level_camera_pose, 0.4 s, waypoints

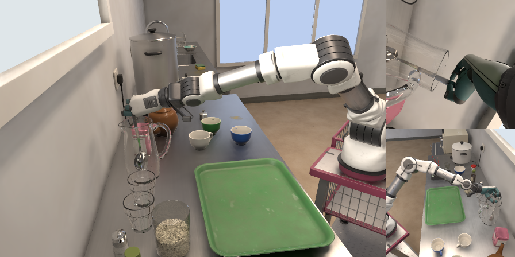R -221 352 955, -59 31 75, -78 0 -62, 6, tips 17 31 107, 18 60 108, 6 44 64, -10 43 57. Camera 595, -2 41 91, 100 4 0
R445588489441531575422500438006t500500500i500500500m500500500r500500500

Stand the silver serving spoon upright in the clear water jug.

R445584488441531575422500438046t498472514i497537516m500499507r500497507
